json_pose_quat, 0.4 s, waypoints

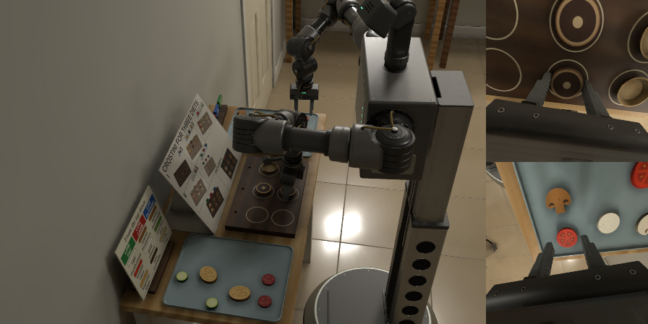R 309 -449 46, 0 0 -100, 100 0 0, 47. L 348 5 39, 9 -1 -100, -17 -98 -1, 54. Base. Camera 275 1379 1346, 12 -75 -65, -99 -12 -5
{"right": {"position": [0.309, -0.449, 0.046], "rotation": [0.001, -0.706, -0.708, 0.000], "gripper": 0.047}, "left": {"position": [0.348, 0.005, 0.039], "rotation": [0.001, 0.995, -0.088, 0.047], "gripper": 0.054}, "base": [0.000, 0.000, 0.000]}

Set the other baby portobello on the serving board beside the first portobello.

{"left": {"rotation": [0.002, 0.995, -0.088, 0.047], "gripper": 0.062}}
